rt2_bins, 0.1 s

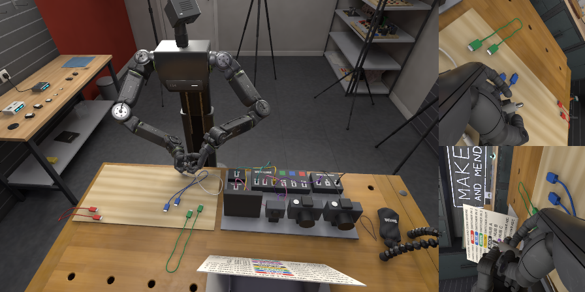R 553 77 140, 47 79 40, 83 -23 -51, 0, tips 15 31 90, 15 49 92, 5 38 53, -8 35 48, -18 34 43. L 561 63 146, 23 -96 -15, -76 -28 59, 18, tips 13 -17 90, 14 -58 91, 6 -37 57, -8 -34 50, -19 -34 46. Base. Camera 1269 307 925, -73 -9 -68, -9 100 -4

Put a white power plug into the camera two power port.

0 128 128 128 128 128 128 254 129 129 128 128 128 128 128 128 128 128 129 127 128 128 128 128 128 128 128 128 128 206 128 127 129 128 128 128 129 129 130 128 128 128 128 128 128 128 128 128
